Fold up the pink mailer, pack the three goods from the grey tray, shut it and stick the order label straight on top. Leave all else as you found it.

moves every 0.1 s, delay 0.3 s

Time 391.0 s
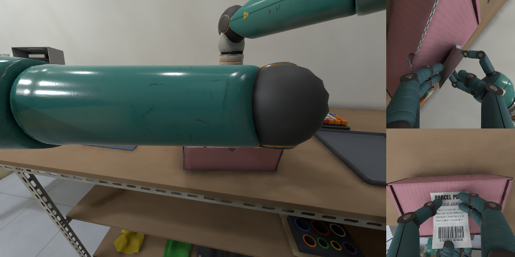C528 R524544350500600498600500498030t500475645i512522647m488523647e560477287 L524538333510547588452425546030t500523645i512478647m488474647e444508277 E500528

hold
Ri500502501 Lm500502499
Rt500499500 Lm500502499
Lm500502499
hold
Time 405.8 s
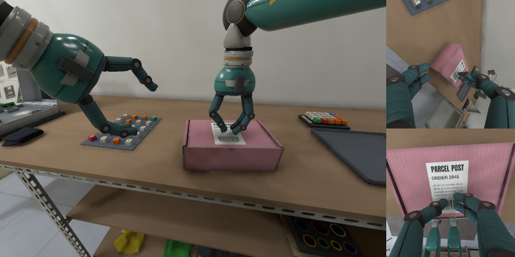C528 R523542335500600499600500498010t500486645i512513646m488514646e578474285 L472524319549567556543426551079t500549645i512453646m488452647e377476255 E500528

R500503519499500500500t500497502i500502501m500501501
R500506512t500502499i500498499m500498499
R500508505t500497502i500503501m500501501
R501507501i500502501
hold
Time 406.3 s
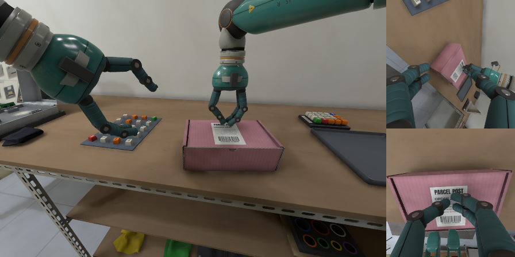C528 R523543347500600497600500499002t500490644i512509646m488511646e565476286 L472524319549567556543426551079t500549645i512453646m488452647e377476255 E500528

hold
R500502500
hold
R500504500
R500505500t500498501i500501501
hold
R500506500t500497501
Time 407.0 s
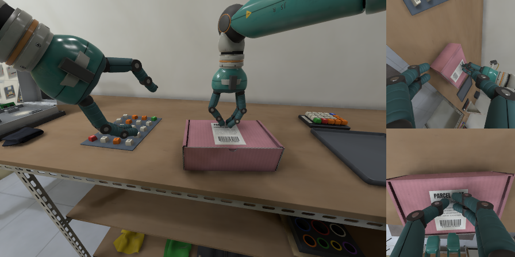C528 R524544348500600498600500499005t500489645i512510646m488511646e563477286 L472524319549567556543426551079t500549645i512453646m488452647e377476255 E500528

Ri500502501
R500506499
R500506494t500497501
R500506487t500496501
R500506483
R500506482t500496502
R500506482i500503501
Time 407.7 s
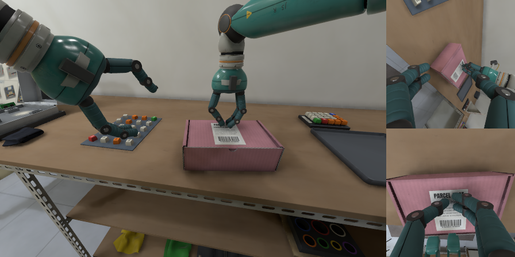C528 R524544347500600498600500499005t500489645i512510646m488511646e564477286 L472524319549567556543426551079t500549645i512453646m488452647e378477255 E500528

R500506482
R500506483
R500506482i500503501
R500506482
R501506482
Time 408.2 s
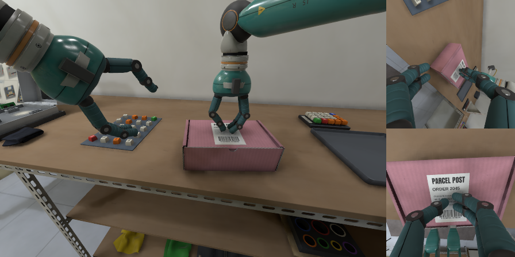C528 R523544339500600499600500499006t500488645i512511646m488511646e573476285 L472524319549567556543426551079t500549645i512453646m488452647e378477255 E500528

R500506482t500497502
R500506483i500501501
R500506488
hold
Ri500501501
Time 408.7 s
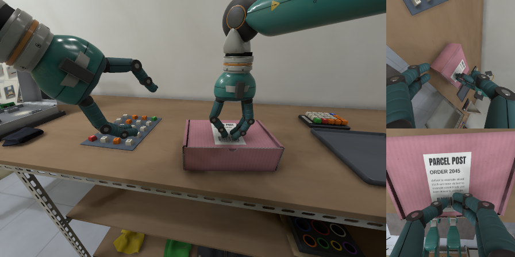C528 R523545331500600499600500498007t500488645i512512646m488511646e579476284 L472524319549567556543426551079t500549645i512453646m488452647e377476255 E500528

hold
R500497500500500500500t500492501i500505501m500504500 L500492500502500500500
R501486499499500500500t500482501i500515501m500512500
R502479498t500473499i500523499m500520500
R507476497499500500500t500476499i500525499m500525500
R515475499t500478499i500525499m500527500
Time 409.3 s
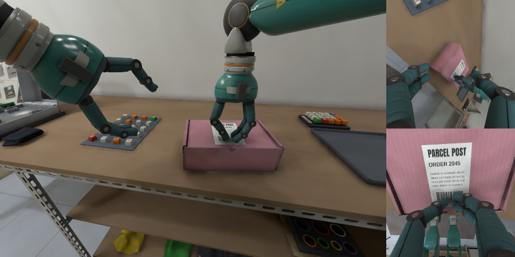C528 R523544329500600498600499498008t500487646i512512647m488512646e581475284 L472523319549566557543425550079t500549645i512453646m488452647e377476254 E500528

R522474501
R526477501t500493500i500509500
R528478501
R528478501i500501500
R528478501
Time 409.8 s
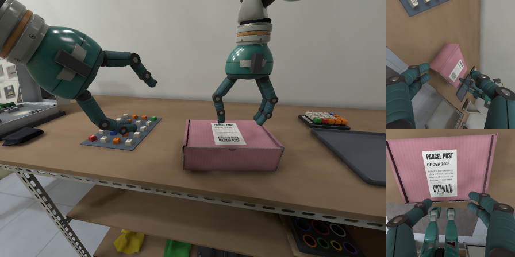C528 R529531328500600498600500498074t500453646i512545647m488544647e587468282 L472522319549566558543425549079t500549645i512453646m488452647e377476254 E500528

R528479501
R528479501
R526480501
R516487501
R506496501
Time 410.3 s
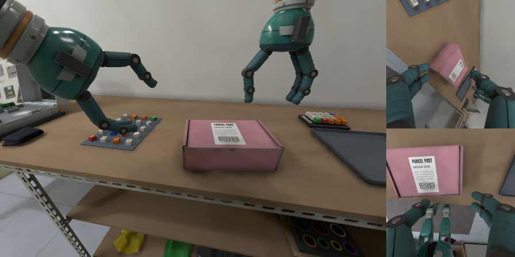C528 R544519329500600498600500499080t500451646i512548647m488548647e597462278 L472522319549566557543425549079t500549645i512453646m488452647e377476254 E500528

hold
hold
hold
hold
hold
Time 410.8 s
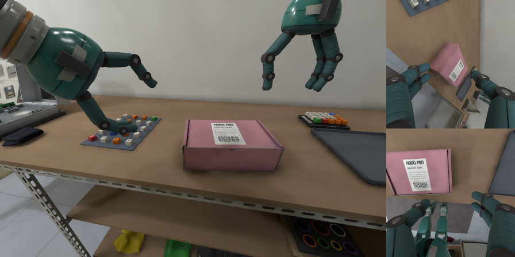C528 R551513329500600498600500499080t500451646i512548647m488548647e601459275 L472522319549566557543425550079t500549645i512453646m488452647e377476254 E500528

hold
hold
hold
hold
hold
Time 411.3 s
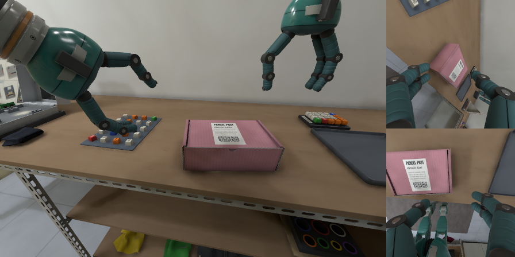C528 R551513329500600498600500499080t500451646i512548647m488548647e601459275 L472522319549566557543425549079t500549645i512453646m488452647e377476254 E500528

hold
hold
hold
hold
hold
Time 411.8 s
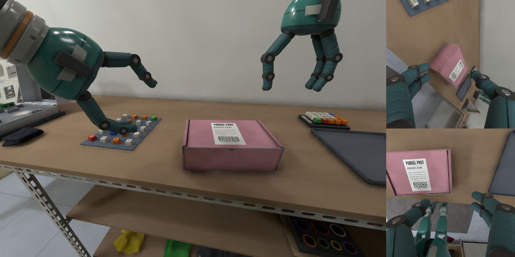C528 R551513329500600498600500499080t500451646i512548647m488548647e601459275 L472522319549566557543425549079t500549645i512453646m488452647e377476254 E500528

done
